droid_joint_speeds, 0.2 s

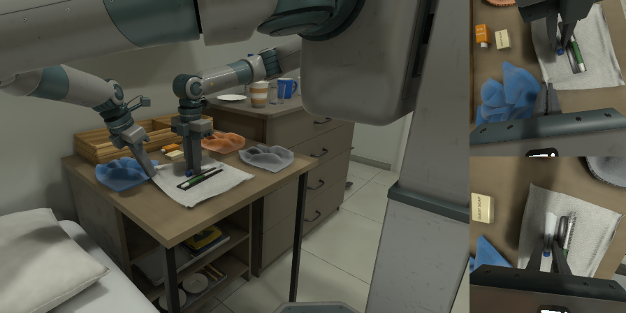R joints 71 7 -95 93 -110 84 -9, 519 74 778, 0 0 -100, -99 -13 0, 22. L joints 78 49 -103 104 91 -52 -39, 565 200 797, 0 -38 -93, -100 -1 0, 4. Torso joints 714. Base. Camera -176 597 1160, 65 -67 -37, -72 -70 -1

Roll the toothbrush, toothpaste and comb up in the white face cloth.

[0.02, 0.00, 0.01, 0.02, 0.02, 0.02, 0.01, 0.84, 0.00, 0.00, 0.00, 0.00, 0.00, 0.00, 0.00, 0.96, 0.000, 0.000, 0.000, 0.00]
